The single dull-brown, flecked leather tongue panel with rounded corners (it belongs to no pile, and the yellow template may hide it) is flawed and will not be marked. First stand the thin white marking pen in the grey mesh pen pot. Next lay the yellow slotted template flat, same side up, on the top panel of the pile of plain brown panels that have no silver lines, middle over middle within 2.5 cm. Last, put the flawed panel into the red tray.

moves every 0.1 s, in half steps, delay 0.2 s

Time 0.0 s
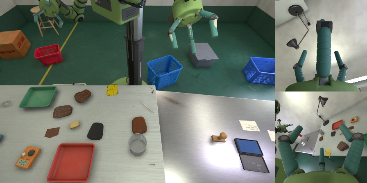C553 R394566410532507406406511469102e381606518 L542553333514550414598503518102e467511365

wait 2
L503500500501500499500
L504500502502500496500
L508500501502498493500e496516493
L511500501502498490500
L514500501504496486500e492532488
L518500503504496483500e495538486
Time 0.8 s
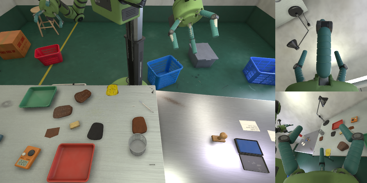C553 R394566410532507406406511468102e381606518 L543553333515550415598500518102e467512365

L521498503505496479500e493548483
L524496503506496476500e494554481
L527494503507498472500e494560478
L527492503509498468500e496566480
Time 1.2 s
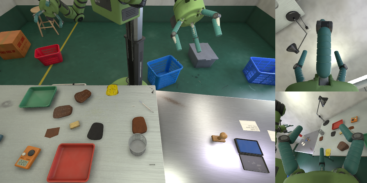C553 R394566410532507406406511469102e381606518 L546553334522550417597491520102e466518363

L528488502509498465500e496574480
L527486500509498462500e497582481
L527482500509498459500e501588483
L524480500511500455500e504592486
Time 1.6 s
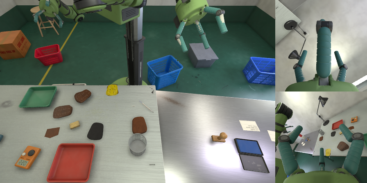C553 R394566410532507406406511469102e381606518 L550552334532550419594472520102e465528359

L521476497511502453500e509600489
L516474494511502450500e512606495
L512472489513504448500e517610498
L506472486516506446500e524614503
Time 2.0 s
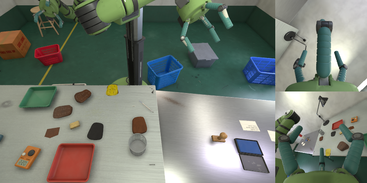C553 R394566410532507406406511469102e381606518 L554548334544545422584448518102e466543357

L501472483518510442500e534614508
L493472480519512440500e539616514
L483474475519514440500e545616521
L473478470522516440500e551614527
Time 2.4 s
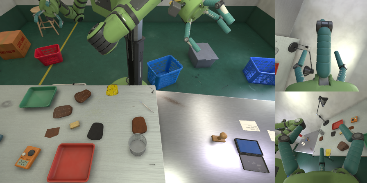C553 R394566410532507406406511469102e381606518 L555544332554537424564424509102e469561357

L467484465523520439500e559612533
L458492462525522438500e566606541
L451502460528524438500e572602548
L446514460531526438500e578596554
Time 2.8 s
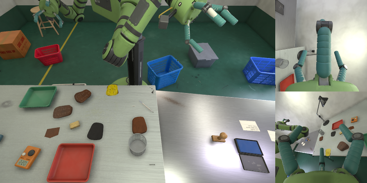C553 R394566410532507406406511468102e381606518 L551540327558527423534406493102e477580361

L440526460532528440500e583588557
L434538459535530440500e587580562
L434552462536532441500e592570565
L431566465540532443500e595560571
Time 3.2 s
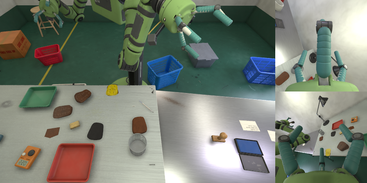C553 R394566410532507406406511468102e381606518 L542542320555521419498403474102e489596369

L421590466547542442500e596552575
L402620464559558437500e593542578
L406636469563566436500e597532577
L423636480562566440500e603516571
